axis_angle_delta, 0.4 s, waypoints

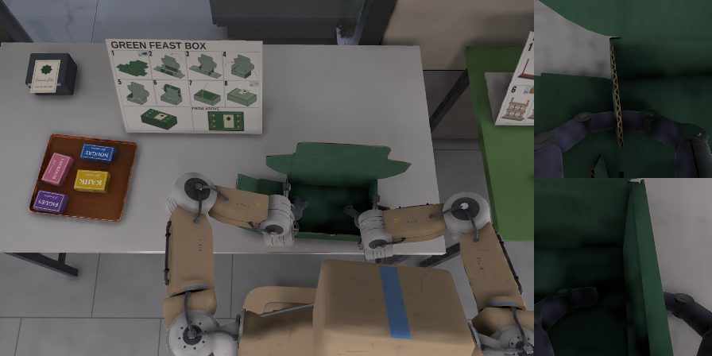R 428 -123 6, 66 -8 -75, -8 -100 3, 48, tips 0 -32 130, 0 32 130. L 433 110 29, 63 -11 -77, -6 -99 10, 0, tips 0 3 129, 0 -13 129. Base. Camera 29 160 1297, 34 1 -94, 5 -100 1

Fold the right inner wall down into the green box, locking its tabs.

right position: -0.1 0.0 -0.7; rotation: -0.13 0.99 -0.04 4.7; gripper: 4.8; thumb: 0.0 0.0 0.0; index: 0.0 0.0 0.0
left position: -0.1 -0.1 -0.1; rotation: -0.06 0.89 -0.46 1.1; gripper: 0.0; thumb: 0.0 -0.5 -0.3; index: 0.0 1.0 -0.5
base: 0.0 0.0 0.0
